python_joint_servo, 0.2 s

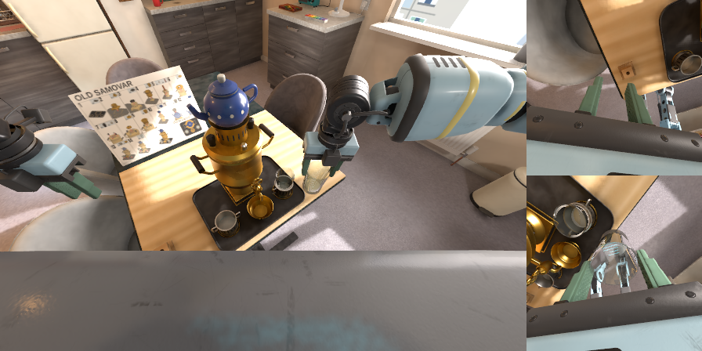R joints 121 37 -107 112 -85 77 -104, 439 -153 987, 1 0 -100, -5 -100 0, 65. L joints 129 85 -101 130 98 -96 46, 334 384 1051, 0 0 -100, 1 -100 0, 34. Torso joints 468. Base. Head 0 54. Camera 145 0 1377, 58 0 -81, 0 -100 0
right.servo_j([2.106, 0.650, -1.870, 1.953, -1.482, 1.350, -1.819])
right.gripper.move(0.065)
left.servo_j([2.252, 1.479, -1.766, 2.266, 1.705, -1.673, 0.804])
left.gripper.move(0.034)
torso.move(0.468)
base.move(0.000, 0.000, 0.000)
head.move(-0.001, 0.950)

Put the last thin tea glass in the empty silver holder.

right.servo_j([2.124, 0.566, -1.839, 2.031, -1.465, 1.356, -1.687])
right.gripper.move(0.063)
